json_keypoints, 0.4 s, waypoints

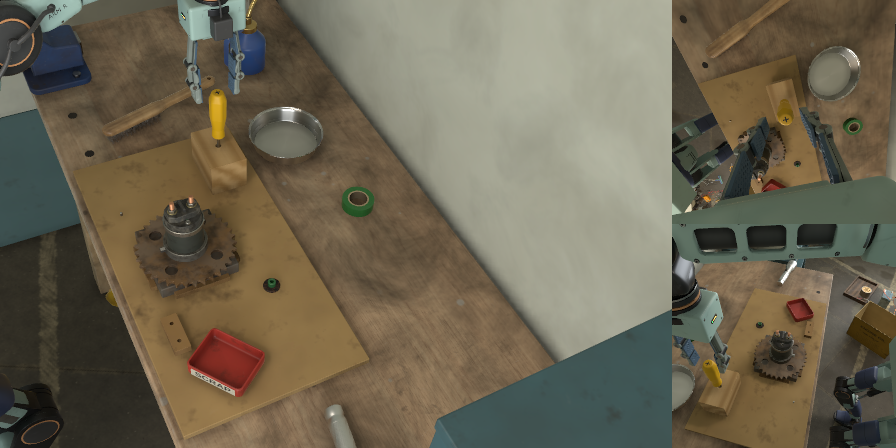R 596 233 224, 0 -2 -100, 100 1 0, 56. Camera 225 -786 1125, 35 55 -76, 89 -46 8
{"arm": {"points": [595.9, 235.5, 344.4, 557.6, 232.8, 224.6, 633.5, 233.4, 224.3]}}

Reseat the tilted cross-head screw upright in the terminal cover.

{"arm": {"points": [596.0, 235.4, 358.8, 557.3, 232.6, 239.1, 633.2, 233.1, 238.6]}}
